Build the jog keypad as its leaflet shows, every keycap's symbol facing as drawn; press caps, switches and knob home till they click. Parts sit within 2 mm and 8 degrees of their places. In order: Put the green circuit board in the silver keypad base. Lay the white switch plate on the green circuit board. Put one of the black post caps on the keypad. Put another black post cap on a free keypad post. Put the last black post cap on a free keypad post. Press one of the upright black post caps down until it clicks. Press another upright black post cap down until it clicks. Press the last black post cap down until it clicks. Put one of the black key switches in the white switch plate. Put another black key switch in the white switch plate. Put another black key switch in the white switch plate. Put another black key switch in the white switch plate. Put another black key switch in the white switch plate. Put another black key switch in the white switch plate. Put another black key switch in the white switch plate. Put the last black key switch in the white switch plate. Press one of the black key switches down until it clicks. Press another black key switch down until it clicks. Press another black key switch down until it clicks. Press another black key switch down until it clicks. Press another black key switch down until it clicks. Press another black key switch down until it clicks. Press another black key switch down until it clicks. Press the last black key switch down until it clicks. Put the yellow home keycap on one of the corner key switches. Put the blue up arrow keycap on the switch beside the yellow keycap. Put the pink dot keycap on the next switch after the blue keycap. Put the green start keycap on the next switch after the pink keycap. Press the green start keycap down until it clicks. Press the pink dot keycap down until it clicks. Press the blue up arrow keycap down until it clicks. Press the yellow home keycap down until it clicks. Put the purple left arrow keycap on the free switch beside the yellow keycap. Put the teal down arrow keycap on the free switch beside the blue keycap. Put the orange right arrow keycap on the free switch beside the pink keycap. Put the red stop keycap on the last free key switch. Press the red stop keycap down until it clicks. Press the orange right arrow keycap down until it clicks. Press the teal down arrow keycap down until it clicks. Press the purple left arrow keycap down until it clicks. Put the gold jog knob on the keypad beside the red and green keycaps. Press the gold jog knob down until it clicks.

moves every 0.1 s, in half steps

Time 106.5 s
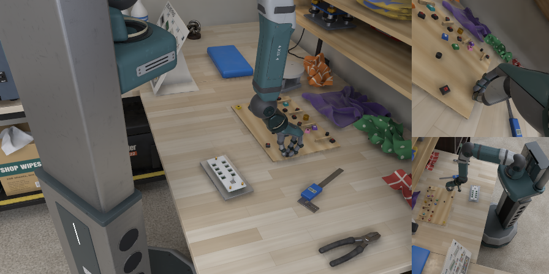C537 R572687479500600500596500529003t515539624i524557625m506559625e540546466

R500496500t501510497i499495498m500495498
R500492500
R500488500t500508497
R496478499
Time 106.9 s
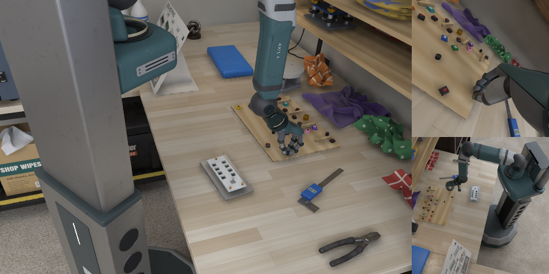C537 R572686479500600500596500529003t515540624i524557625m507559625e540545466

R491464498
R468458496500498500500
R437460489
R412472485500498500500
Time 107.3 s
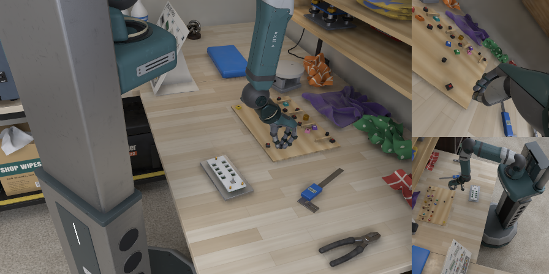C537 R566678478500600500596500529003t515540624i524557625m507559625e539537466

R401486481500496500500
R394496481
R392500481500496502500
R392502481500494502500
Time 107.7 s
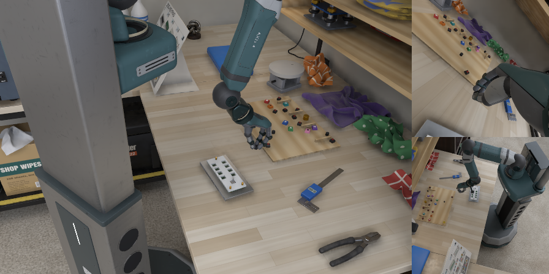C537 R545676474500600500595499532003t515540624i524557625m507559625e539537468

R392504481500494500500
R397504482500492500500
R399506484500492500500
R421512487500494502500
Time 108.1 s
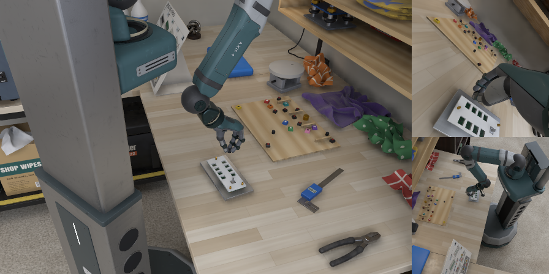C537 R521676470501600500593499537003t515540624i524557625m507559625e538546472

R448518490500496502500
R472518496
R487512499
R494504499
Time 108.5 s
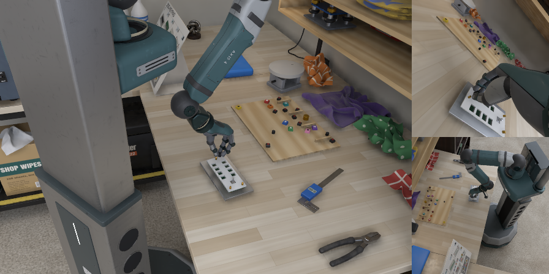C537 R516679469500600500592500538003t515540624i524557625m507559625e537553474

hold
hold
hold
R494506499500498500500
R487510499
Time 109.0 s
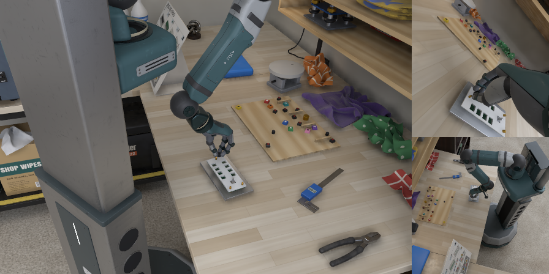C537 R515680469500600500592500539003t515540624i524557625m507559625e537554474

R489510499500498500500
R496508499t501508498i499496499m499494498
R498508500
R500508500
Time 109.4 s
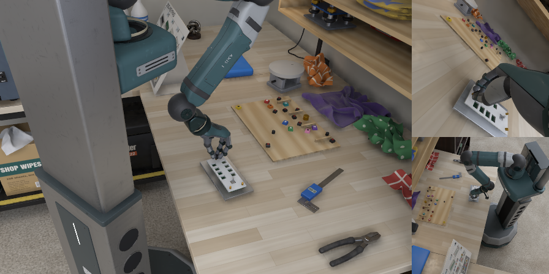C537 R514681469500600500592500539003t515539624i524556625m506558625e536557475

R500508500
R500508500
hold
hold
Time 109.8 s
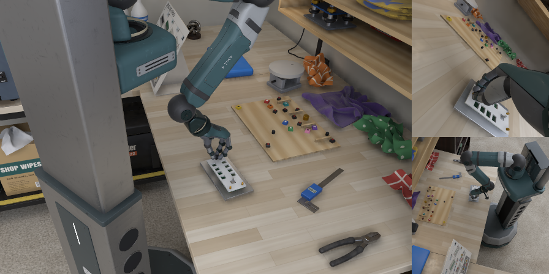C537 R514682469500600500592500539002t515539624i524555625m505558625e536557475

hold
R500496500
R500490500
R502492501
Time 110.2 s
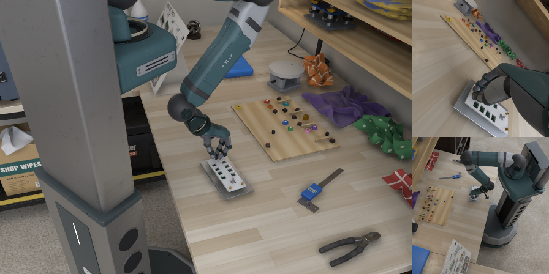C537 R514681469500600500592500539002t516539625i524556625m505558625e536556475

R504496501
R502502501
R502506501
R500508500
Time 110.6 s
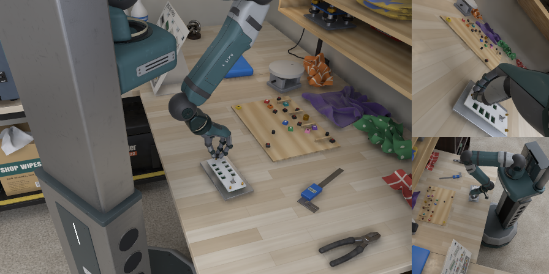C537 R515681469500600500592500539002t516539625i524556625m505558625e536556475

R500508500
R500506500
R500506500t499508497
hold
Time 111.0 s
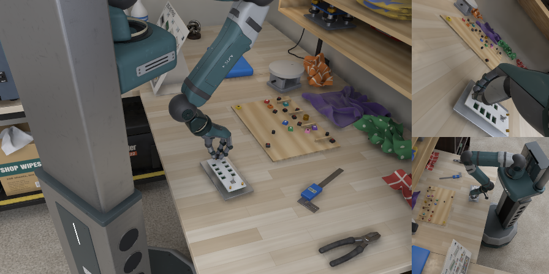C537 R515682469500600500592500539002t516540624i524556625m505558625e536557475

hold
hold
R500496500
R498490499
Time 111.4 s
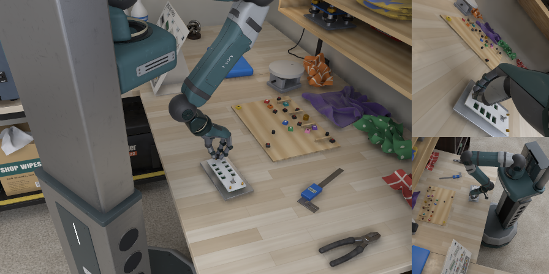C537 R515682469500600500592500539002t516540624i524556625m505558625e536556475

R495492497
R493496496
R493502498
R498506499
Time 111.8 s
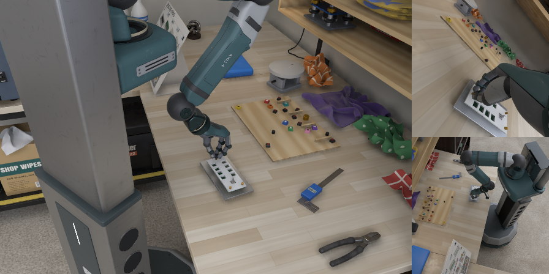C537 R513681469500600500592500539002t516540624i524556625m505558625e536556475

R500508500
R500508500
R500506500
R500506500
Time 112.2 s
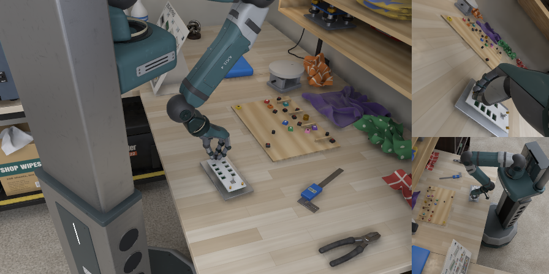C537 R513682469500600500592500539002t516540624i524556625m505558625e536558474

Rt498508497
hold
hold
R500496502
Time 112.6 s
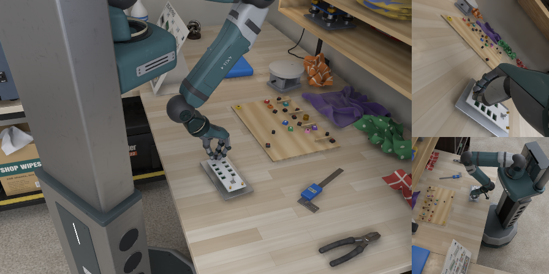C537 R513682469500600500592500539002t515539624i524555625m505558625e536558474

R502488500
R504490499
R505496497500502500500
R503504497
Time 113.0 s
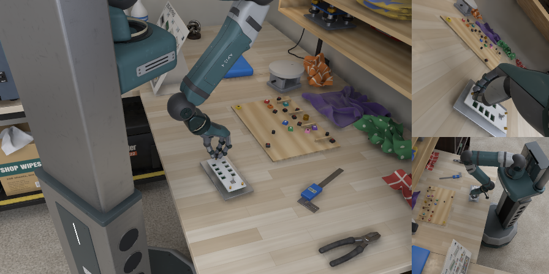C537 R514681469500600500592500539002t515539624i524555625m505558625e537556474

R502508500
R500508500
R500506500
R502506500t499508498i500498500m500494497
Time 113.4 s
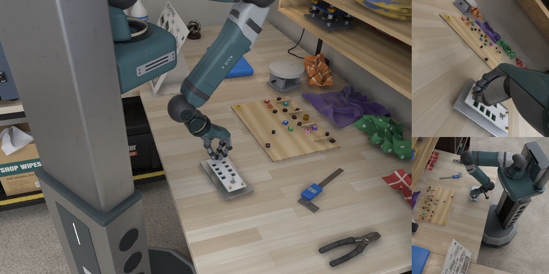C537 R514682468500600500592500539002t515540624i524555625m505558625e537557474

hold
R500504500
hold
hold
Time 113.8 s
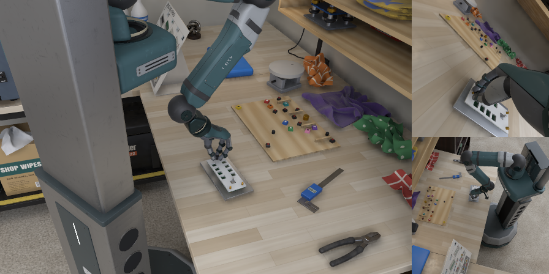C537 R514682468500600500592500538002t514539625i524555625m505558625e537557474

Rt500504499i499500500m500497499
Rt500499500i500501500m500499500
Rt500498500i500502500m500502500
Rt500496500i500504500m500504500
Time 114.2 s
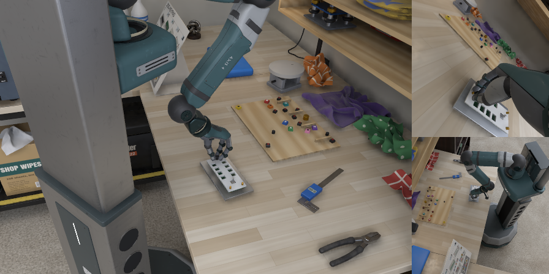C537 R514682468500600500592500538004t514538625i524555625m505558625e537557474

Rt500489499i501511500m500511500
Rt501488499i501513500m500512500
Rt501492500i500508500m501506500
Rm501499500
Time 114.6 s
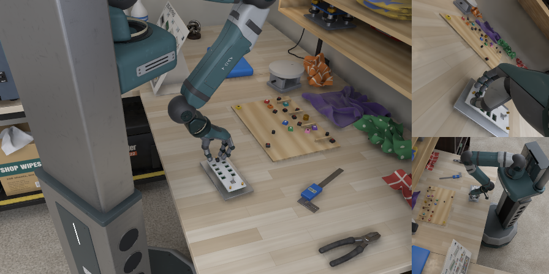C537 R514683468500600500592500539025t515528624i525566625m505569625e537558474

R500492500i499499500
R502478501t500501500
R518470514500498500500
R544474535500494500500
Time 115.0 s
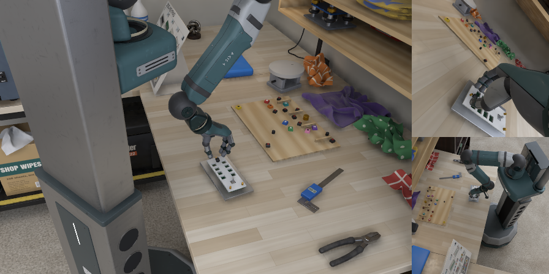C537 R515679469500600500592500539025t515527625i524567625m506566625e537553474

R569482553500492500500
R586490565500490500500
R594496572500492500500
R597500575500492500500
